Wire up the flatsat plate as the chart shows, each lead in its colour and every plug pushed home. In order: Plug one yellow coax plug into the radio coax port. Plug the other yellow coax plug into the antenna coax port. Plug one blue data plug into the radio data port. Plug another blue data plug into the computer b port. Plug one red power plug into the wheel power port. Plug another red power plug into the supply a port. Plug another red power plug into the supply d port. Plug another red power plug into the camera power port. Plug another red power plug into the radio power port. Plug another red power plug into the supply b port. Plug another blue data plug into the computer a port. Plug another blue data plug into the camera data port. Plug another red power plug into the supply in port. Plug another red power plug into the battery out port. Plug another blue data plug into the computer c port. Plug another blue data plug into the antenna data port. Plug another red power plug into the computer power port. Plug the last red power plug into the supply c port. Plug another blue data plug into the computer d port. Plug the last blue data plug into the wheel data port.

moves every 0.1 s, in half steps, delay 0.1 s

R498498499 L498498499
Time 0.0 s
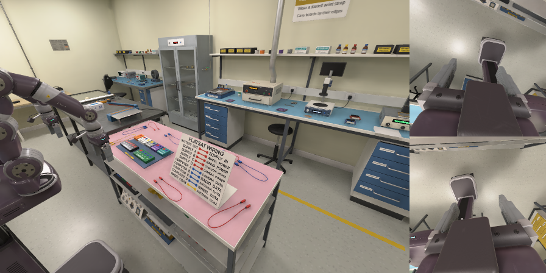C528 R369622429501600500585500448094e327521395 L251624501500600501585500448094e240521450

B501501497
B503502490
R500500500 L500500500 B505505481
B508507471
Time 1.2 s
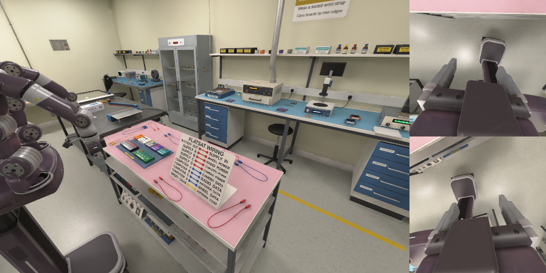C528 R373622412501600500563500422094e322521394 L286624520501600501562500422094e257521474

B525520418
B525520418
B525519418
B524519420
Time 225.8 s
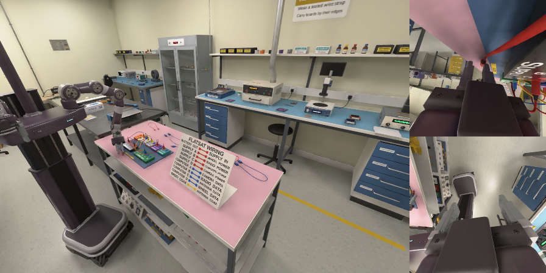C528 R290591406500600499466499406094e247490441 L323689541530571436590500543024e319583594

L482500490
L486502492
L488504493
L492508495
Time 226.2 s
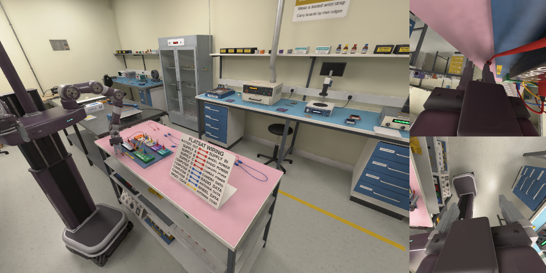C528 R290591406500600499466499406094e247490441 L320689539530571436590500543024e317584595

L496512498
L500512500
L501510502
L500504500
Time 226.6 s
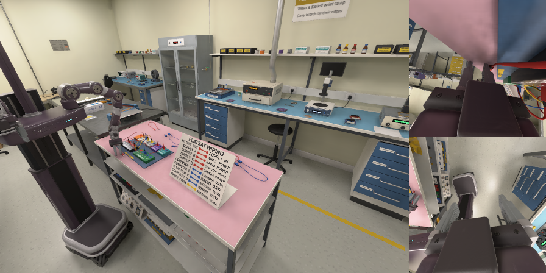C528 R289591406500600499466500406094e247490441 L319692539530571436591500542024e316586595

hold
hold
hold
L501494497
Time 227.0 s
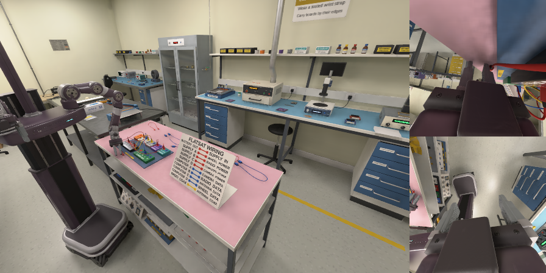C528 R290591406500600499466499406094e247490441 L319692539530570436591500543024e316586595

L502484499500500500527
L504472507
L509464513
L520462528
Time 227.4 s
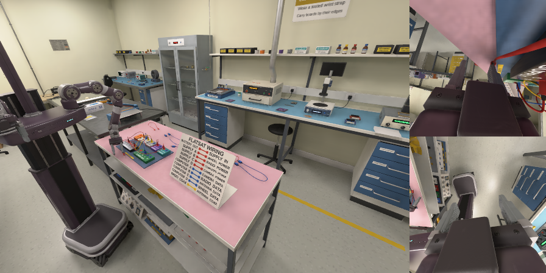C528 R290591406500600499466499406094e247490441 L320688540530571436590500543051e316583595

L524466534
L520470532500500500500
L515476524
L508484512
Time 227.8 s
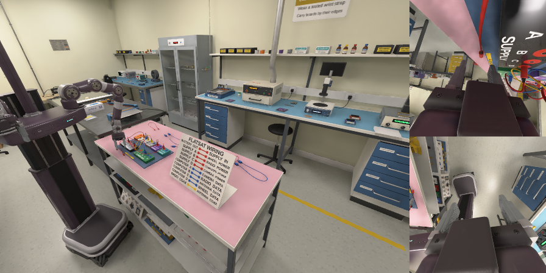C528 R290591406500600499466499406094e247490441 L324681547530571436590500543051e317574598

L504490502
hold
L499498498
hold
hold
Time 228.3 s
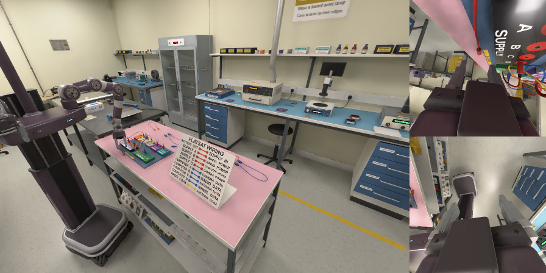C528 R290591406500600499466499406094e247490441 L325679548530571436590500543051e318572598

L502508492500492500473
L506518480500484500500
L508526471500480500500
L510530470500478500500
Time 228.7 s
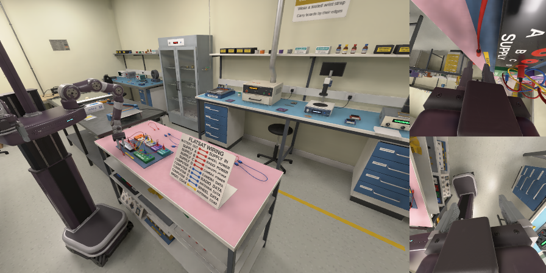C528 R290591406500600499466499406094e247490441 L326682545535571438587500549024e318575597

L506530480500482500500
L501526490
L498516497
L497508499
